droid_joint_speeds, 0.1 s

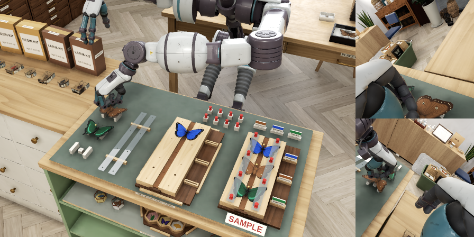R joints 36 86 35 130 86 -91 38, 541 -428 233, 0 0 -100, 100 0 0, 119, tips 21 -14 152, 30 130 154, 6 130 155. L joints 137 10 -98 90 70 -57 54, 774 -260 65, 2 -2 -100, -81 59 -3, 0, tips 24 -48 133, 28 -67 135, 9 -54 83. Torso joints 275. Base. Camera 1681 392 988, -69 -28 -67, -38 93 0

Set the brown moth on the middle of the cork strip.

[0.00, 0.01, 0.00, 0.00, 0.00, 0.00, 0.00, 0.00, 0.000, 0.000, 0.000, 0.000, 0.000, 0.000, 0.000, 0.000, 0.000, 0.07, 0.17, 0.03, 0.07, 0.12, -0.01, -0.15, 1.00, 0.000, 0.000, 0.000, 0.000, 0.000, 0.000, 0.000, 0.000, 0.000, -0.001, 0.000, 0.000, 0.00]
